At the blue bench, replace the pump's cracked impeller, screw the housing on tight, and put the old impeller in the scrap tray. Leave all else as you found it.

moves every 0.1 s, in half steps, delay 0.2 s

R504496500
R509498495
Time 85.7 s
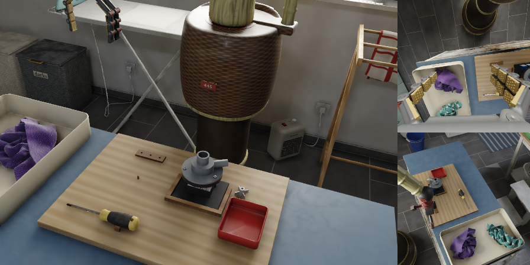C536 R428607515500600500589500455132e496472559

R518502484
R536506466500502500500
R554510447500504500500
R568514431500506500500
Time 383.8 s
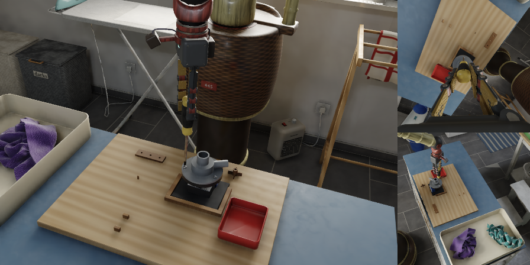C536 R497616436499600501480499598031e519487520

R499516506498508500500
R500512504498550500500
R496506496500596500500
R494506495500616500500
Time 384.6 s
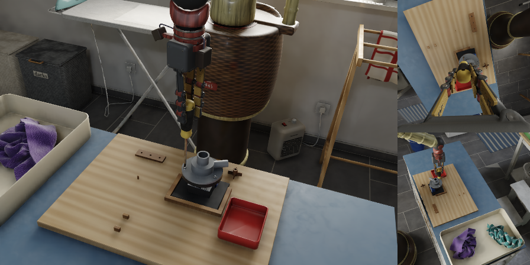C536 R496618435502600502581498559031e517489517

R493506509498622504500
R493506507500622504500
R493506511500620502500
R493506511500620502500
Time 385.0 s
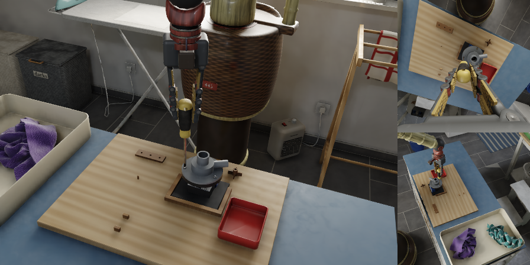C536 R495618435502600500596499473031e517488518

R495506510502622502500
R499506512502622502500
R499506512502620502500
R503506512502620502500
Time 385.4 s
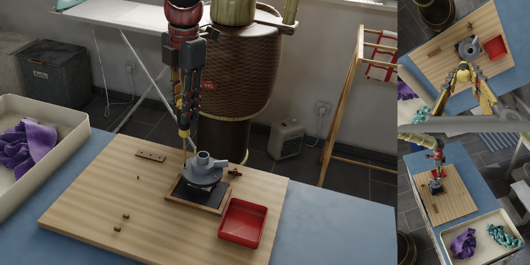C536 R494618436501600499549499413031e517488519

R505504511502622502500
R503504512500622500500
R501504510500620498500
R503504508500620498500
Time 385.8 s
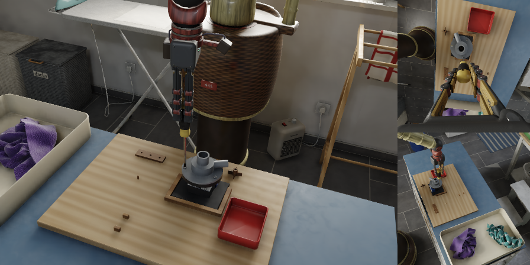C536 R495618437500600499452499412031e518487520

R507504507500622500500
R508504505500622500500
R502504502500612498500
R500504500500570498500
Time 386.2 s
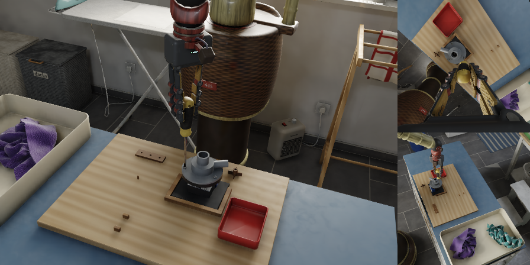C536 R496618438499600500402499482031e519486520

R500504500500526500500
R500504504498506500500
hold
hold
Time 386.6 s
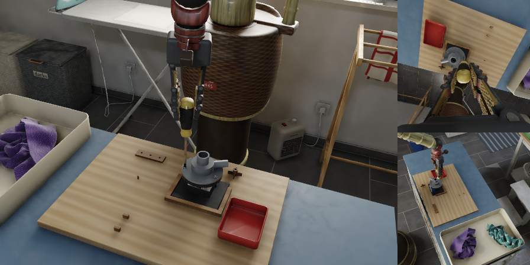C536 R496618437499600501400499503031e518487519

R498494504
R497486506498492500500
R495484506498450500500
R496488502500406500500
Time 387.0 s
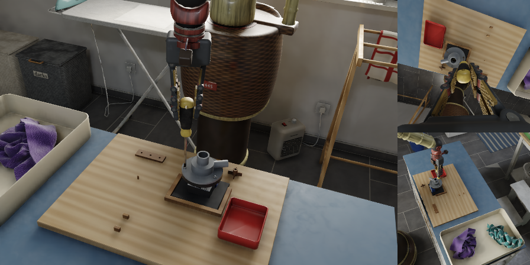C536 R496617437500600500400500501031e518486520

R496492502500384500500
R496494500500380500500
R496496500500382500500
R496496500500382500500
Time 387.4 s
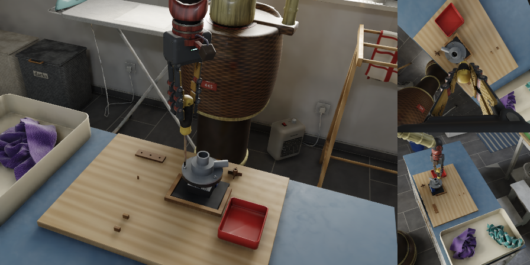C536 R495616437500600500437500422031e518486521

R498496500500380500500
R500496500500380500500
R500496500500380500500
R502496500500380500500
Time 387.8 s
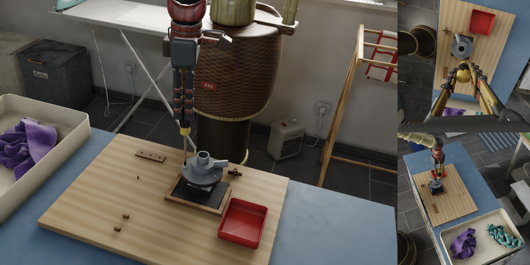C536 R495616436500600500522500402031e518486520

R502496498500380500500
R502496498500382500500
R502496500500382500500
R504496502500380500500
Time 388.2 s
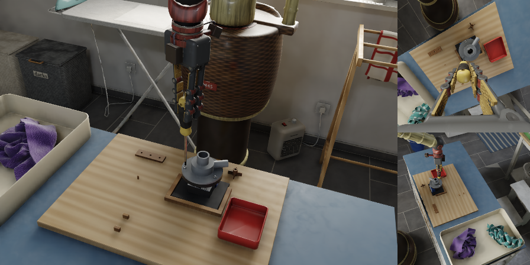C536 R496616435500600501590500456031e518487519

R504496502500380500500
R504496504500380500500
R504496504500380500500
R504496504500380500500
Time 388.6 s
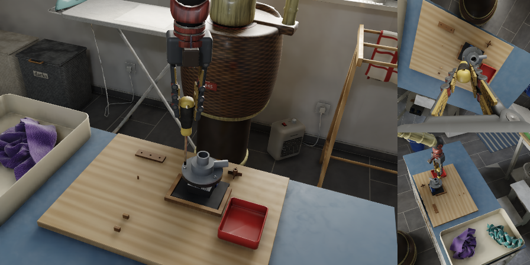C536 R497616435500600501595500532031e519487519

R503496506500380500500
R503496508500380500500
R501496508500380500500
R499496508500388500500
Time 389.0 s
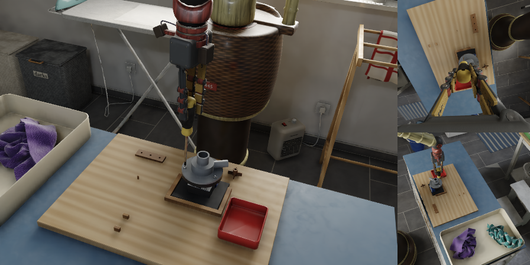C536 R498616436499600500523500597031e519486519

R499496506500430500500
hold
hold
R496496502500500498500
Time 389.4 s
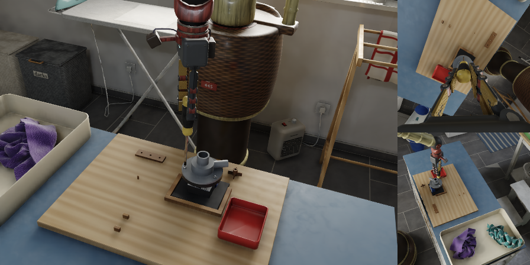C536 R498616436499600500481500598031e519486520

Re496514496
hold
hold
R499500506
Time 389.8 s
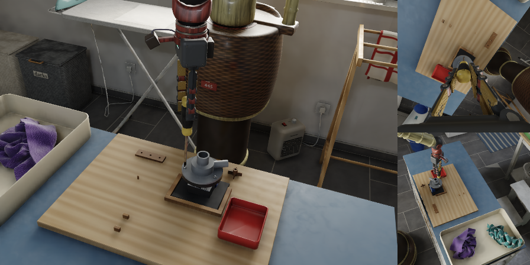C536 R497616436500600500481500598031e519487520

R499502506
R497508506
R498512504500508500500
R500510500500548500500
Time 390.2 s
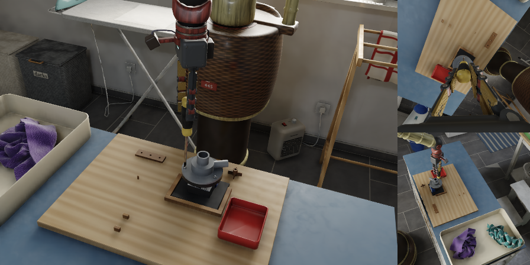C536 R497618436500600500481500598031e519487520

R502506496500594502500
R496506498498616500500
R492506497498620500500
R490506497498620500500
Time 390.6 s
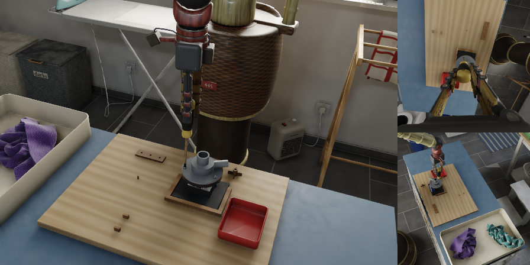C536 R497618435500600501547499588031e519488518

R492506501498622502500
R492506503498622504500
R491506505498620504500
R491506507498620504500
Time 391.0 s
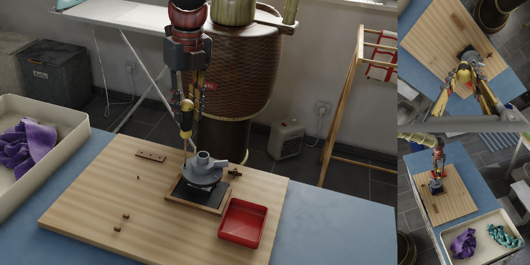C536 R496618435501600502596498529031e517489517

R493506511498622504500
R491506511500622502500
R495506512500620502500
R495506510502620502500
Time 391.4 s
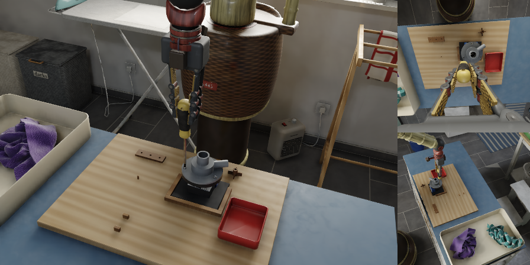C536 R495618435501600500582499443031e517488518

R499504512502622502500
R501504514500622502500
R503504514500620502500
R503504510502620500500
